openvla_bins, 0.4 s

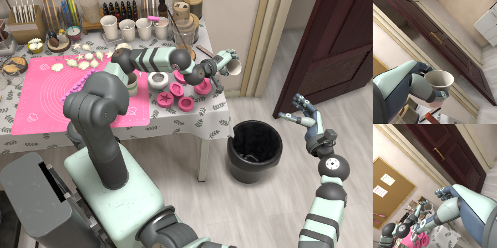R 285 -49 865, -76 -56 33, 63 -53 57, 81, tips 13 -10 103, 18 89 104, 3 90 105, -11 90 102. L 165 -212 1162, 46 14 88, -51 85 14, 49, tips 13 -11 104, 18 -73 106, 3 -71 105, -10 -68 102. Camera 1701, 0 -57 -82

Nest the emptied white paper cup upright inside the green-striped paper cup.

128 128 128 128 128 128 255 128 128 128 128 128 128 128 128 128 128 128 128 58 108 113 79 160 123 109 128 128 128 128 128 128 128 128 128 128 128 128
